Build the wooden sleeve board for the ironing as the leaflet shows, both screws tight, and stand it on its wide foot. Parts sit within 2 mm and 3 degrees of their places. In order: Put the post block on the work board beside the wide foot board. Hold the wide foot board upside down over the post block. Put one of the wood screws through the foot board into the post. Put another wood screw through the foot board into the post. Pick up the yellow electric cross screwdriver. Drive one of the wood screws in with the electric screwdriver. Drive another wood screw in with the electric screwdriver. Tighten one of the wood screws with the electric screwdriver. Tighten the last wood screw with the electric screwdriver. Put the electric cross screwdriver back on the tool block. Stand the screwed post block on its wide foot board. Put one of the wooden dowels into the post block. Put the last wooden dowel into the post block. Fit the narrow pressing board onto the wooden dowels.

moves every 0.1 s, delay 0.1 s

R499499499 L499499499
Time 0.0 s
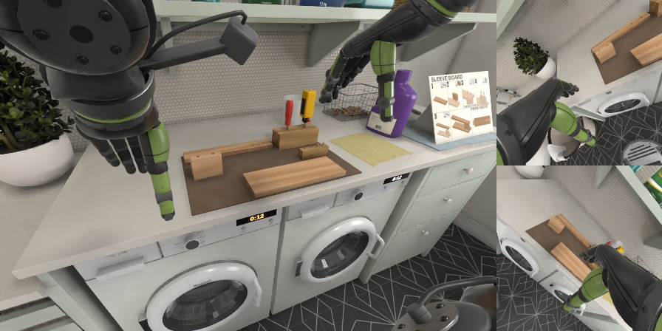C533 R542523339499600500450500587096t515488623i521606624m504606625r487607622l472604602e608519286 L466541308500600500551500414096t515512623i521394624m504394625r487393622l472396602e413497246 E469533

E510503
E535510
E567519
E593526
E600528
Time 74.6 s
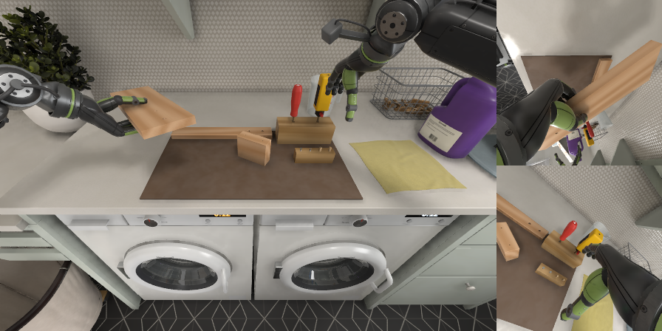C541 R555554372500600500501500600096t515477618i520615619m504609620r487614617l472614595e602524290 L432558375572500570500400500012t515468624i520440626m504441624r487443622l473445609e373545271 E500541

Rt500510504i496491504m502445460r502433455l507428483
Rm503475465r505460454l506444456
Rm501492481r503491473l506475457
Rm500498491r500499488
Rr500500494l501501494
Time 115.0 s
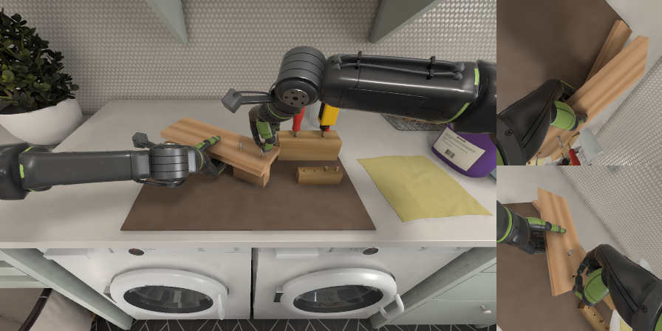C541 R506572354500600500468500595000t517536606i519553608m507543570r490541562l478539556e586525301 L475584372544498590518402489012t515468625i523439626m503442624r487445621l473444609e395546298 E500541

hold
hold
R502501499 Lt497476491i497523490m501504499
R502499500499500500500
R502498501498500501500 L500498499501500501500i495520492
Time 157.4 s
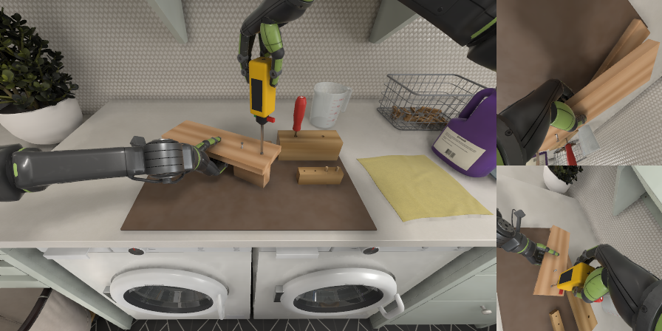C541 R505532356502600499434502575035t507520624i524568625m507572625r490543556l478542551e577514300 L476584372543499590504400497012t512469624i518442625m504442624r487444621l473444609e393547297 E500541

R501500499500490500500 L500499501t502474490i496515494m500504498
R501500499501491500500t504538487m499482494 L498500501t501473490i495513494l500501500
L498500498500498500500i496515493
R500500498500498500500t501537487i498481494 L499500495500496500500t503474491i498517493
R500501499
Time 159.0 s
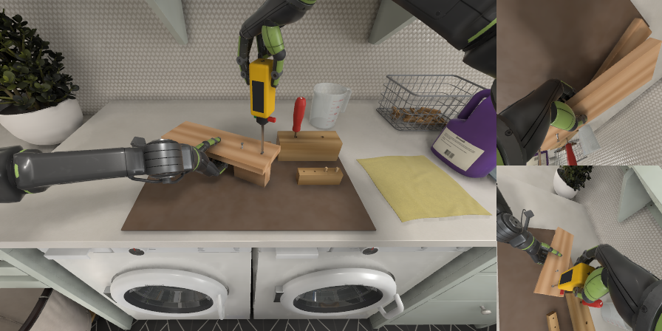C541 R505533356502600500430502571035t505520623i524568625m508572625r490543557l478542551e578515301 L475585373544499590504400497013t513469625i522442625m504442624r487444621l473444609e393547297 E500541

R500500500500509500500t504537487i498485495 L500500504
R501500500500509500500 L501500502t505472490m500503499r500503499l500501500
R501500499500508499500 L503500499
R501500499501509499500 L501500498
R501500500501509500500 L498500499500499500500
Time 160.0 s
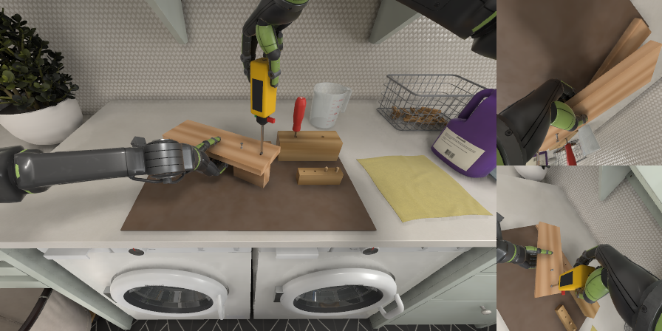C541 R504533356501600499459502591033t500520623i524565624m509571625r489544557l478542551e576510298 L475585373543499590504400497013t513469625i522442625m504442624r487444621l473444609e393548296 E500541

hold
R501500499500501499500
Rt512538488 L498500499
hold
L500500497
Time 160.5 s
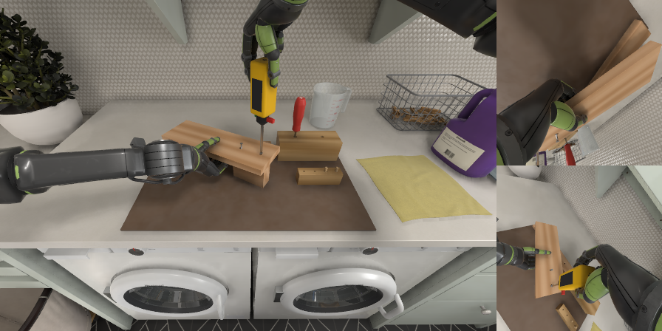C541 R505532356501600499460502592033t500520623i524565624m509572625r489544557l478542551e575509298 L475585373542499591504400497013t513469625i522442625m504442624r487444621l473444609e393548297 E500541

R501501499500500499500t513538488 L502500496499499499500
R500501499500497499500 L500500497t505473490i498517493r501504498l500499500
R501500498500493499500 L497500497499498500500
R501500498500492500500 L499500495
R501501498500491500500 L502500494500498500500
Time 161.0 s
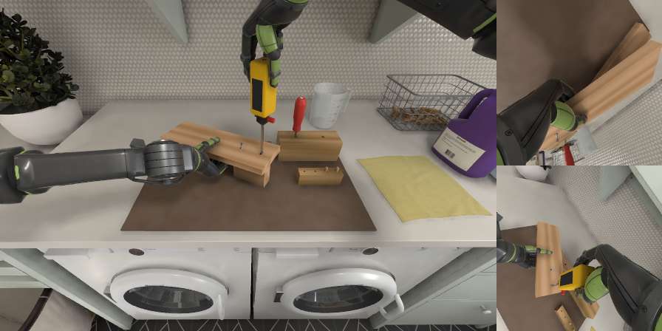C541 R505532356502600499453502588034t501520623i524566624m509572625r489544557l478542551e576510298 L475585372540500592503400498012t513469625i520442625m504442624r487444621l473444609e393548296 E500541

R501501498500491499500t513538487m497482493 L500500495500498500500
R501500498500491499500 L497500496500498500500
R501500498500491500500 L499500495
R501500498500491500500 L501500495
R501500498500491500500 L500500498
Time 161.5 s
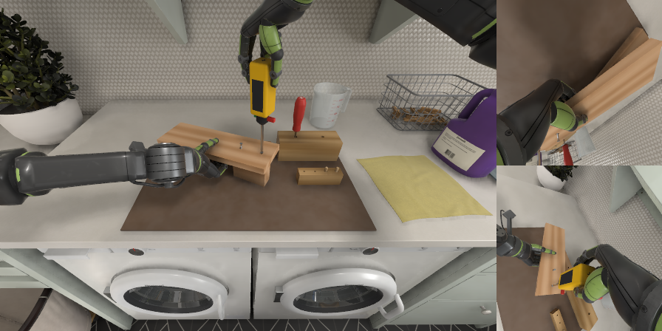C541 R505533356502600500439502579034t504520623i524567625m507572625r490544556l478542551e577513299 L474585371537499593503400498012t514469625i520442625m504442624r487444621l473444609e393549297 E500541

R501500498500491500500t510537487i498484495m498481493 L499500501499502500500
R501500498500491500500 L501500501
R500500498500491499500 L503500500500502500500
R500500499500491499500e497502502 L502500501500503499500
R501500499499491500500 L499500503500503499500e498497498
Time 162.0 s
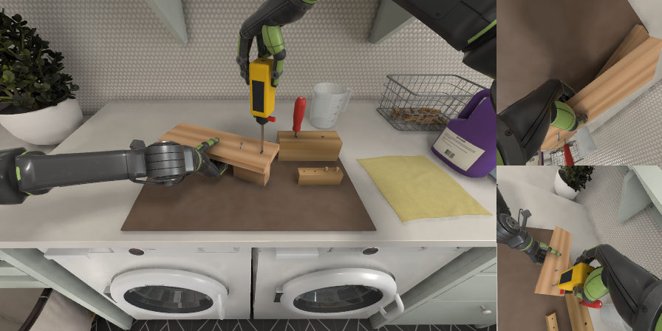C541 R505533356502600500426502568035t506521623i524568625m507573625r490543556l478542551e578516301 L475585372540499592503400498012t515469625i520442625m504442624r487444621l473444609e394548297 E500541

Rt506537487 L499500503
R501501499500498500500
hold
Rt503537487
L500500501500500501500
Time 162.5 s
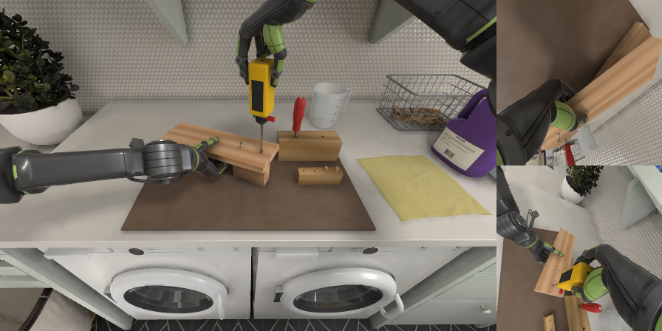C541 R505532356502600500422501563035t509520624i524569625m506572625r489543556l478542551e577516301 L475585373542499591503400498012t514469625i520442625m504442624r487444621l473444609e393548297 E500541

L502499500501500503500
R501502500t502537487 L503497499503500505500
L504497498503500505500
R501501499 L504497498503500504500
Rt501537487m500482494 L504497497502500503500t502473490i500518492r500503499l500501500
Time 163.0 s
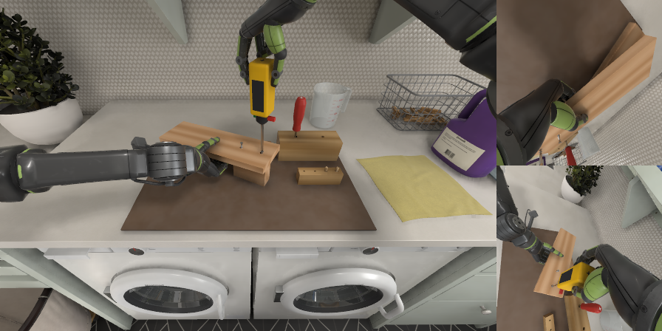C541 R505532356502600500422502563035t508521624i524569625m506572625r490543556l478542551e578516301 L475585372541499591510401494012t516468625i519441625m504442624r487445621l473444609e395547298 E500541

L503497497
L503497497500500499500t500475490i501521491r500502499
L503497497499500497500
L503498498498500496500
L501500499498500496500t498475490i497518492l500499500
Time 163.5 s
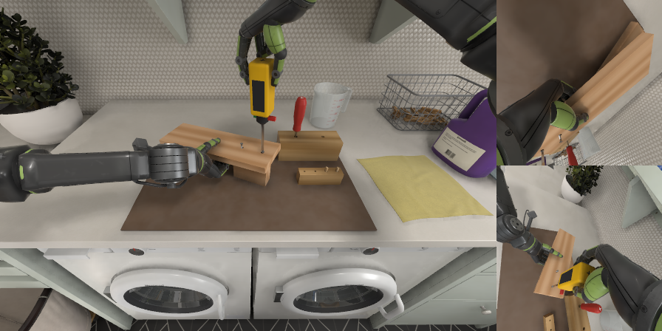C541 R505532356502600500423502563035t506521623i525569625m508573625r489543556l478542551e578516301 L476585371541499591508400495012t517468625i524441625m504442624r487445621l473444609e395547298 E500541

L501501499498500497500
L501500499499499498500
hold
Rt502536488 L501500500500500500500
Lt498475490l500501500
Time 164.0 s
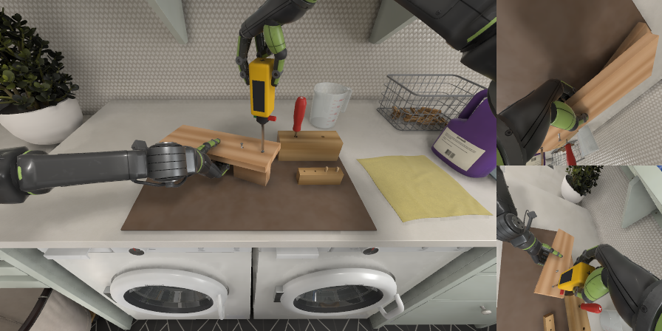C541 R505533356502600500423502563035t506521623i525569625m508573625r489543556l478542551e578516301 L476585371540499591504400498012t517468625i523441625m503442624r487444621l473443609e394548297 E500541

L501499499
hold
R501502499
R501503499 Lt497475490i497518492l500499500
R502506500
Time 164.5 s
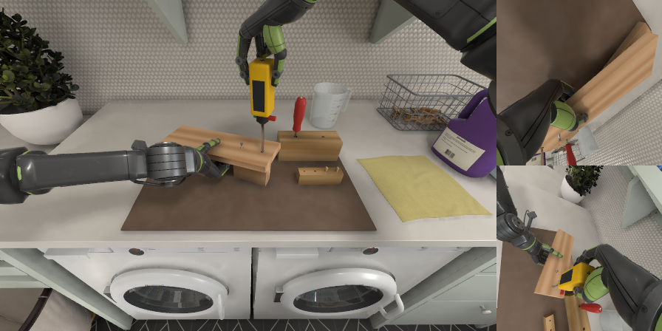C541 R505533356502600500423501563034t505521623i525569625m508572625r489543556l478542551e578516301 L476585371540499591503400498012t516468625i522441625m503442624r487444621l473444609e394548297 E500541

R502509500
R502511500 Li500519492m501504498
R502512501
R503513502t517538488i497487496m497482494
R503513502
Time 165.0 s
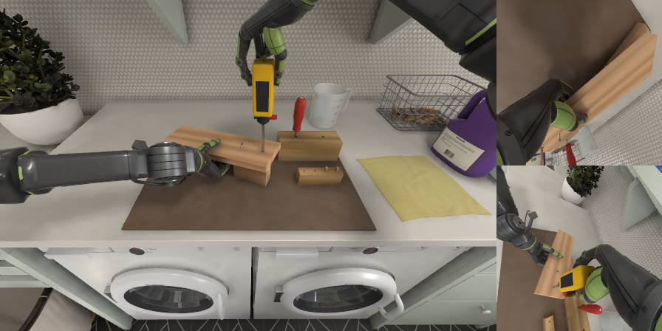C541 R505533356502600501422501562032t498520622i525563624m510571625r489544556l478542551e578517302 L476585371540499591504400498012t516468625i522441625m504442624r487444621l473443609e394548298 E500541

R503514502 L502499500
hold
L502499500501500501500
R503514502 L502498500501500502500
hold
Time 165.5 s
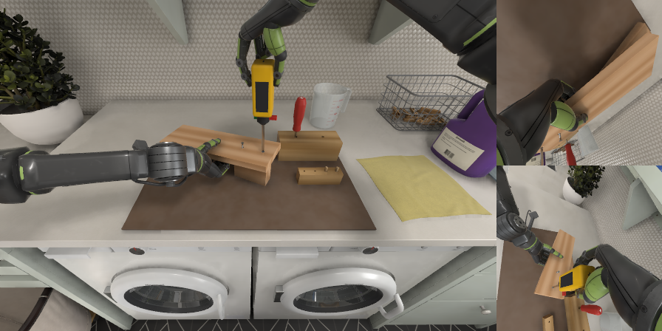C541 R505533356502600501421501561033t500520623i524564624m509571625r489544556l478542550e578517302 L476585372540499592504400497012t516468625i522441625m504442624r487444621l473443609e395548298 E500541

R503514501 L501498499501500502500t497475490r501504498l500501500
R503514501
R503515502 L501498500501500502500
L501498500501500502500
L501498500501500502500
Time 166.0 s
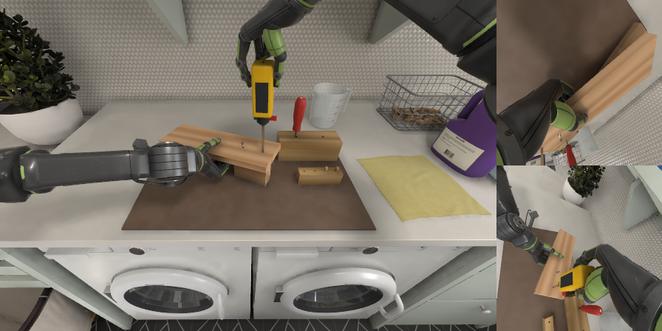C541 R505534356502600501421501561033t500520623i524564624m509571625r489544556l478542550e578517302 L476585372540499592507400496012t516468625i522441625m504442624r487444621l473444609e395548299 E500541

R503515501 L501498500501501502500
L501498500502501502500
R503515502 L500498499502500502500
R503515502 L500498499501500502500
L501498500501500502500
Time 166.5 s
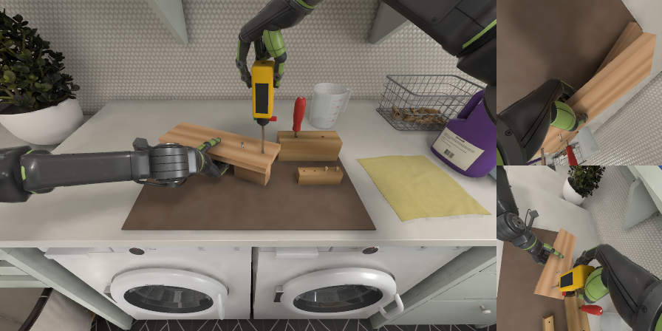C541 R505534356502600501421501561033t500519623i524564624m509571625r489544556l478542550e578518302 L476584372541498591510401494012t516468625i522441625m504442624r487444620l473444609e395548299 E500541

R502515501 L500498500501500502500
R502513501 L500499499
R503511501
R503507501
R502504500
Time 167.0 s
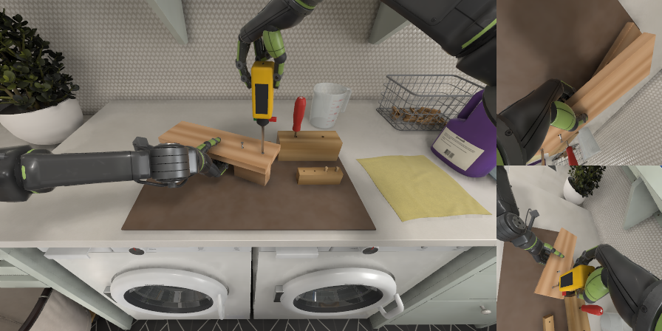C541 R505534356502600501421501561033t500520623i524564624m509571625r489544556l478542550e578518302 L476584372541498591511401493012t516468625i522441625m504442624r487445620l473444609e395548299 E500541

R502502499
R502501499
hold
hold
Rt514538488i497485495 Lt496475490r501502499
L500498499501500501500
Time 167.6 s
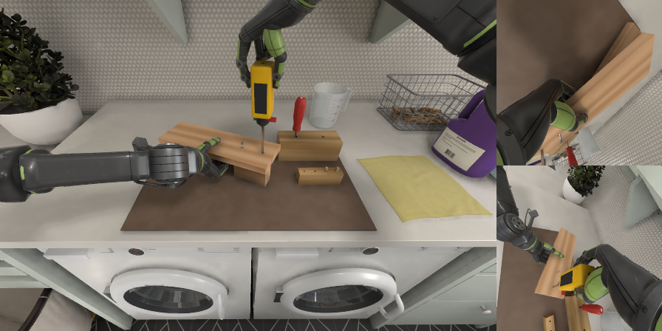C541 R505534356502600500421501562034t502520623i524566625m509572625r489544556l478542551e578517301 L476584371541499591511401494012t515468625i522441625m504442624r487445620l473444609e395547298 E500541

R501499498 L500498499501500502500
R502496498 L501498499502500503500
R502491499500504500500t513537488 L501497499502500504500
R502487499500508501500 L500497499503500505500
R501487498501513501500t507538487e499488494 L500497498503500504500
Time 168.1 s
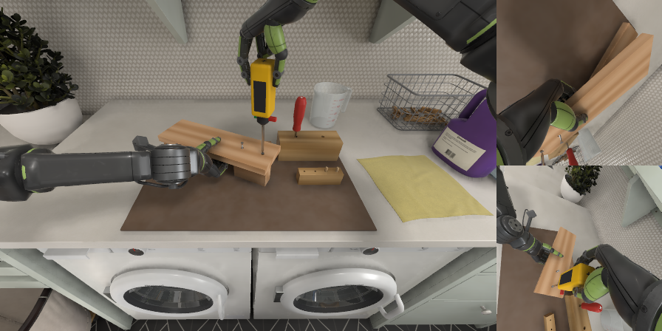C542 R505532355502600500424502565035t506520623i523567625m508572625r489543556l478542551e578517300 L476584371541498591515402491012t515468625i522441625m504442624r488445620l473444609e395547298 E500541

R501489498501517501500e499487493 L500497498502500503500
R502489499501518501500e497488494
R502490500500518501500t508537488e495489494
R499491501500518501500 Li498521491m500503499
R494492503500516501500t507537488
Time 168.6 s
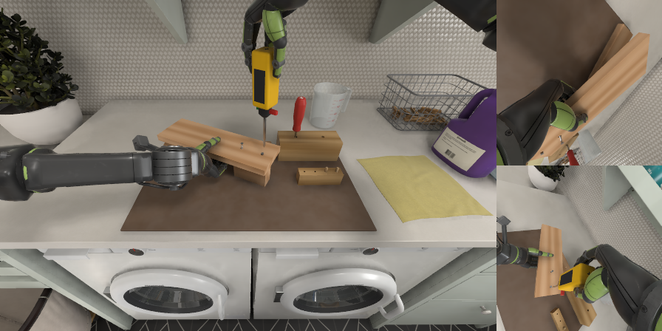C541 R505527356499600499451500587034t503520623i523567625m508572625r489543556l478542551e576509297 L475584371541498591518402490012t515468624i521440625m504442624r488445620l473444609e396547298 E500541

R484493508501510500500
R474496512501505500500 L501498498
R473499512
R479502509t507536488
R490503504
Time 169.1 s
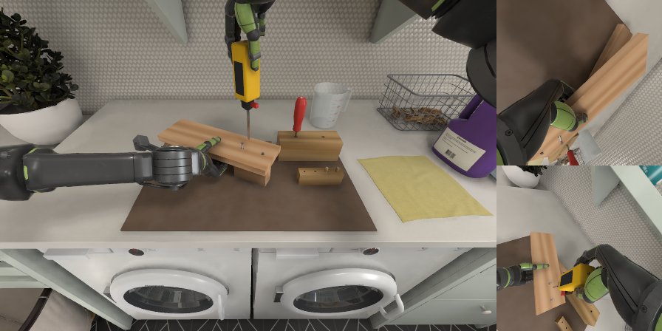C542 R495526362499600500460500592034t502520623i523567625m508572625r489543556l478542551e564507298 L476584371541498591518402490012t515468624i520440625m504442624r488445620l473444609e396547298 E500541

R499502500
R502500498
Lt495475490r500501500
R501498498
Rt507536489i499485495
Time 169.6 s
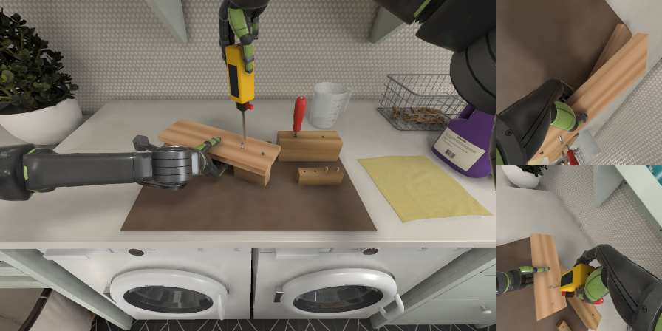C542 R493528363499600500460500592034t501520623i523567625m508572625r489544556l478542551e561508300 L476584371541498591518402490012t515468624i520440625m504442624r488445620l473444609e396547298 E500541

hold
hold
L502499499
L503499498
hold
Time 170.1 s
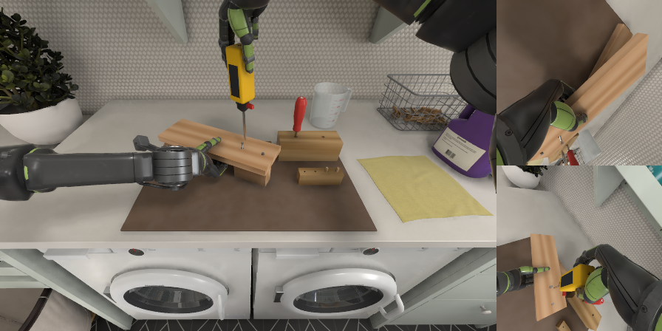C542 R493528363499600500460500592033t500521622i525566625m508572625r489544556l478542551e562508300 L476584371541498591518402490012t515468624i520440625m504442624r487445620l473444609e396547298 E500541

L502498498
hold
hold
hold
hold
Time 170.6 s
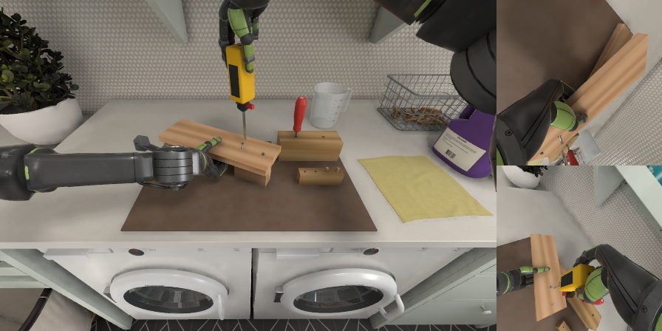C542 R493528363499600500460500592033t500521622i525566625m508572625r489544556l478542551e562508300 L476584371541498591518402490012t515468624i520440625m504442624r488445620l473444609e397547298 E500541

R501498498
R500498498
R498499498
R497500499
R498500499
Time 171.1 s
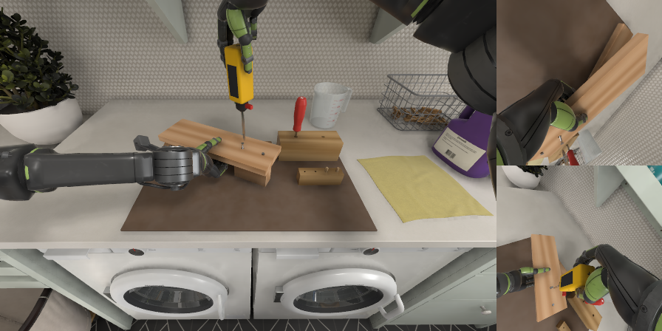C542 R492528363499600500460500592033t500521622i525566625m508572625r489544556l478542551e561508300 L476584371541498591518402490012t515468624i520440625m504442624r488445620l473444609e397547298 E500541

R499499498
hold
hold
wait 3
R502499498
hold
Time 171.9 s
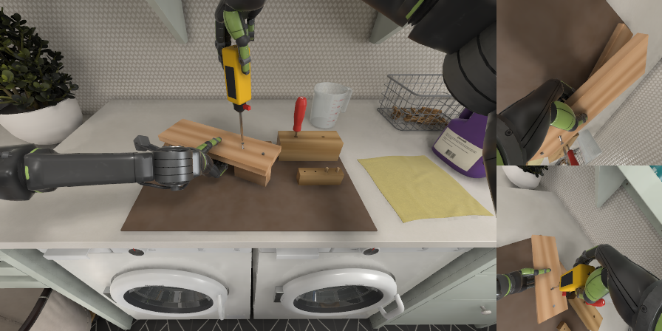C542 R491529363499600500460500592033t500521622i525566625m508572625r489544556l478542551e560508300 L476584371541498591518402490012t515468624i520440625m504442624r488445620l473444609e397547298 E500541

R501500498
R501501498
R501502498
R502503498t507535489i497486495m498482493
R502502498
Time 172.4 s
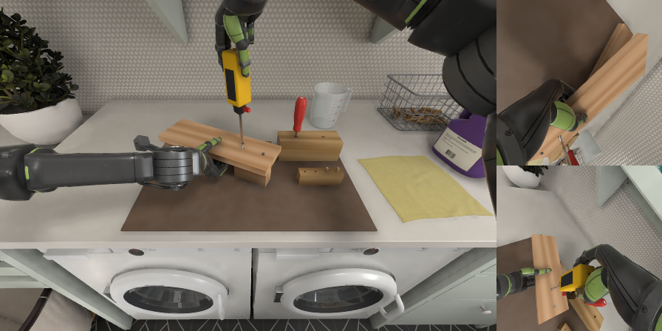C542 R491530363499600500460499592033t500521622i525566625m508572625r489544556l478542551e561509300 L476584371541498591518402490012t515468624i520440625m504442624r488445620l473444609e397547298 E500541

R502502498
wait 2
R501501499
R501503499
R502505499
R502508499e501502501 Li500522490m501504498
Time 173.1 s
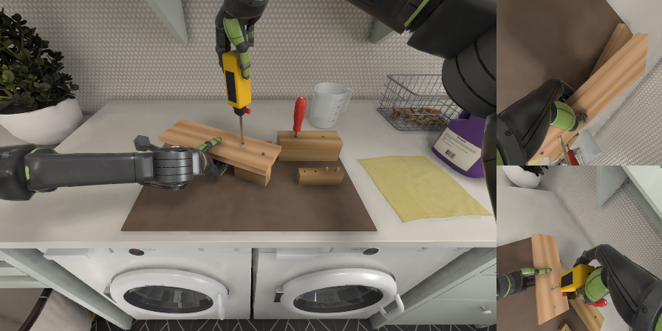C541 R491531364499600500460499592033t499520622i524565625m509572625r489544556l478542550e561509301 L476584371541498591518402490012t515468624i520440625m504442624r487445620l473444609e397547299 E500541

R502510500 Le502497501
R502511500 Li497520492r500501500
R502512501499501500500t511537490m497484494 Li490518493
Rt520539489i498489496m496483494 Li491521491
R502512501 Li496524489r501502499
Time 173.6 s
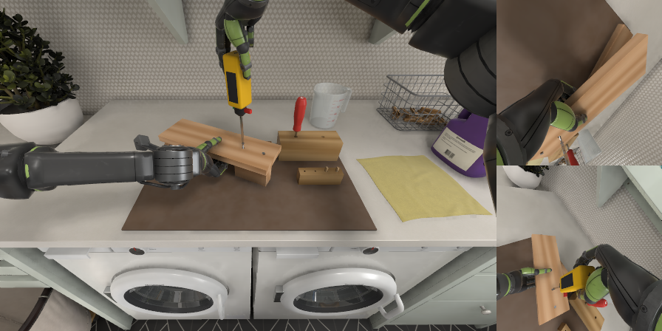C541 R491531364499600501460499592032t497520622i524563624m509570625r489544556l478542550e561509301 L476584372541498591518402490013t513468624i522439626m505441624r487444621l473444609e397546299 E500541

hold
R502512500 Li494521491
hold
R502512501 Lt497475490i494523489r500501500
hold
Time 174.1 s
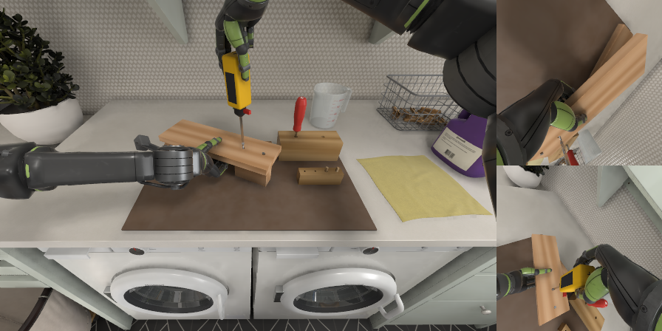C541 R491532364499600501460499592033t500519622i524564624m508571625r489544555l478542550e561509301 L476584372541498591518402490013t513468624i519439625m505441624r488445621l473444609e397546299 E500541

R503512500
Li497522491r500502499
R502513500
hold
hold
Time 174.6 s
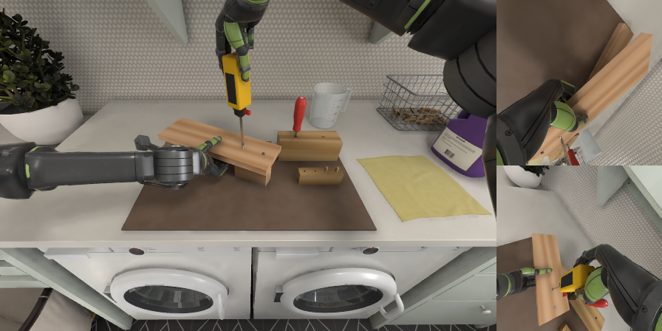C541 R491532364499600501460499591033t500519622i524564624m508571625r489544555l478542550e561510301 L476584372541498591517402490013t515470625i530441625m505443623r488446620l473444609e397546299 E500541

R502513501 Lt497472490i489521490m500501500
hold
R502513501 Li491523489
R502513500 Lt499475491m500504499
hold
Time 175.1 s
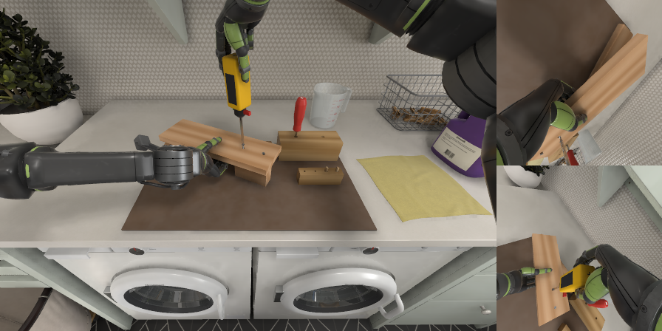C541 R491532364499600501460499591033t500519622i524564624m508571625r489544555l478542550e561510302 L476584372541498591518402490013t514468624i519440625m505441624r488445620l473444609e397546299 E500541

R503513500 Li502523490m500505498r500503499
R503514501
hold
hold
R502514500
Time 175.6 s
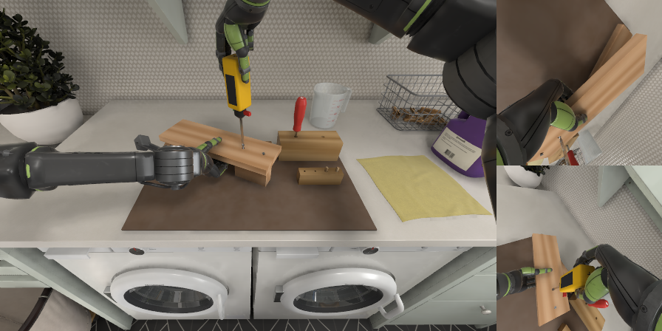C541 R491533364499600501459499591033t500519622i524564624m508571625r489544556l478542550e562510302 L476584372541498591518402489012t514468625i516441625m504442624r487445620l473444609e397546300 E500541

hold
R503512500
R503510500
R503507500
R503503499
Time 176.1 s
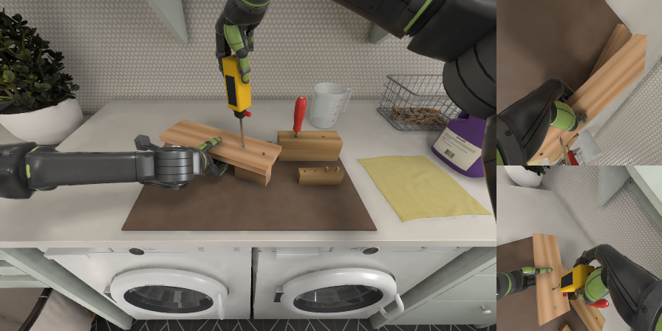C541 R491533364499600500459499591033t500520622i524564624m508571625r489544556l478542550e562510301 L476584372541498591518402489012t514468625i516441625m504442624r487445620l473444609e397546299 E500541

R502502499 Lt498476491
R502501499
R502501498
hold
hold
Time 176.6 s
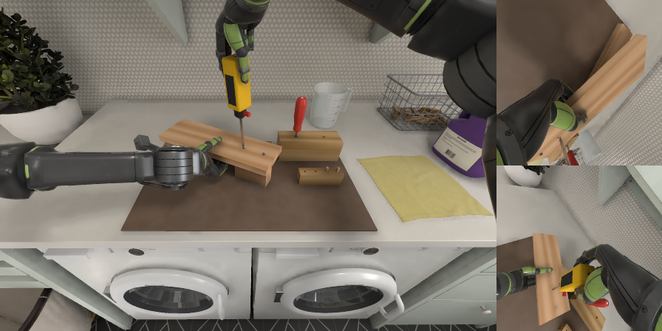C541 R491533363499600500460500592034t501520623i524566625m507572625r489543556l478542550e562510301 L476584371541498591518402489012t514468625i516441625m504442624r487445620l473444609e397546299 E500541

hold
R502501498500498500500 L500497499
R502501498500495500500t514538488i498486495m498481493 L499497499501500501500
R502501499500493500500 L499496500
R502501499500492501500 L498495500501500502500
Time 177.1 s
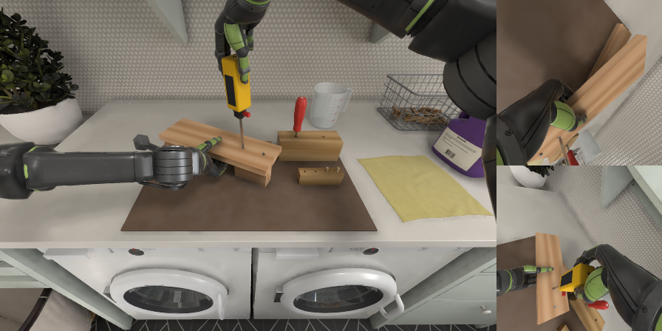C541 R491533363499600500455500589034t503520623i524566625m507572625r489543556l478542550e562510301 L476583371541498591519402489012t513468625i516441625m504442624r487445620l473444609e397546299 E500541

R502501498500491501500 L498495500501500502500
R502501498500491500500t510538488i497484495 L499495500502500502500
R501501498500491500500 L500494500502500502500
R500501498500491500500 L500493499502500503500
R501502497500492500500 L500492499502501503500t498476491i504521491
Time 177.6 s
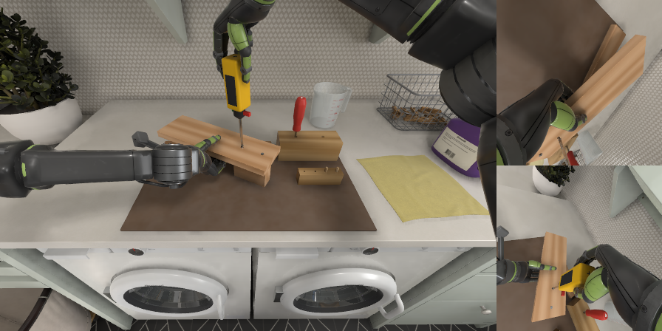C542 R491533363499600500439500579034t504520623i523567625m507572625r489543556l478542550e563513303 L475582371542498591523404487012t513468624i516440625m504442624r487445620l473444609e397545298 E500541

R501502497500493500500 L501491500502501502500
R502503498500494500500t510537488
R501503499499496500500 Li500521491m500506497
R500504499499498500500
R500504499 L499495500501501501500
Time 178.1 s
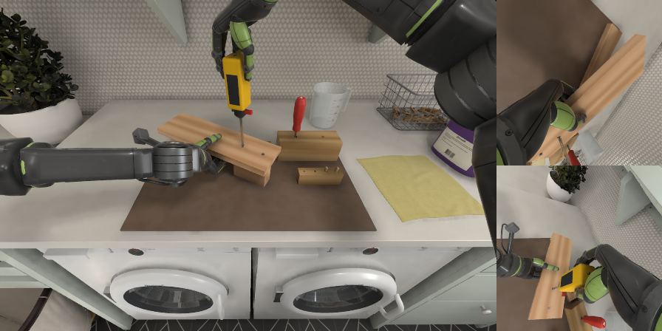C541 R491532362499600499431500573034t501520623i523566625m507572625r489544556l478542551e563515303 L475581372543498590524404486013t513468624i524438626m504441624r487445621l473444609e397544299 E500541

Re502500500 L499495500t499477492i496520492m500505498
hold
Lt500477492i496522491
R501503499500500500500 Li498525489
R501503499500497500500 L500497500501500499500
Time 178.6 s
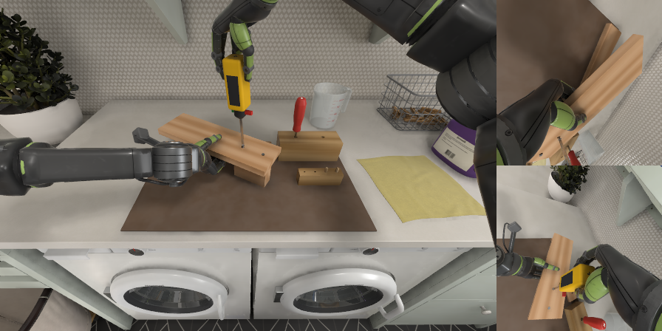C541 R491533362499600499431500572034t501520623i523566625m507572625r489544556l478542551e564514303 L475581372543498590525404486013t512467624i521437626m504440625r487444621l473444609e397544298 E500541

R501503498500494500500t510537488i499486495m499482493 L500499500500501498500
R502503498500492500500 L500501500500501497500
R502503498500491500500 L501501499500502498500t502478491r501504498
R502502498500492501500 L501499499
R501501497500493501500 L502497499500502500500
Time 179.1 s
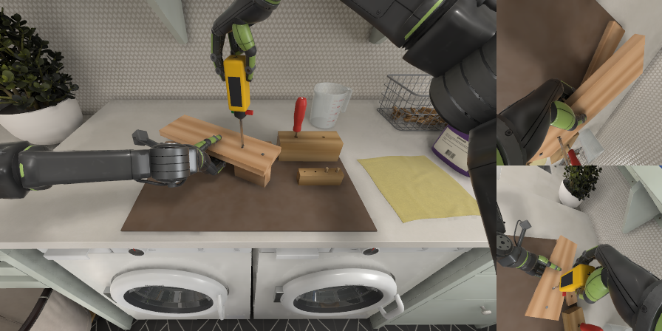C542 R492533362499600499422500562033t500520622i524565624m508571625r489544556l478542551e564516304 L476582372545497589521403486013t513467624i521438626m504441625r488444621l473444609e396545298 E500541

R502501498500495500500 L502496499501501501500
R502501498500496500500 L502495499502501502500
R501502498500496500500 L501494498502501502500
L501494498501501502500t503478492
R501502499500499500500 L501494499
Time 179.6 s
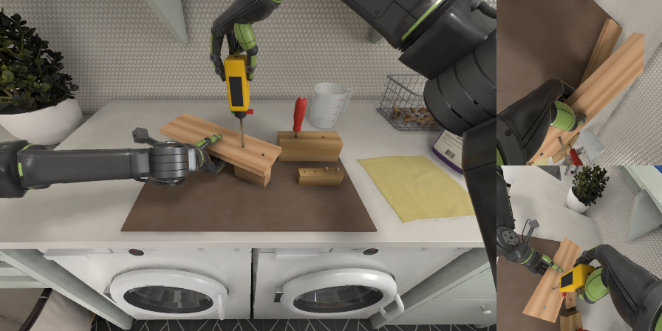C542 R492533362499600499416500554033t499520622i524565624m508571625r489544556l478542551e563517305 L476582372547497588523404485013t513467624i521438626m504441624r488444621l473444609e395545298 E500541

hold
R501503499
L500497499501500500500
hold
Rt513537489i498488496
hold
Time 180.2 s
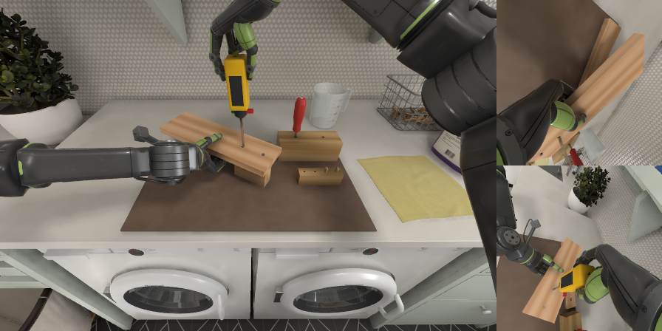C542 R491533362500600499416500554033t499520622i524565624m508571625r489544556l478542551e562517305 L476581373547498588523404485013t513467624i521438626m504441624r488444621l473444609e396544298 E500541

L500499498500500499500
L500502498499500497500t504478492
L500503498499500497500
L500503498499501497500
hold
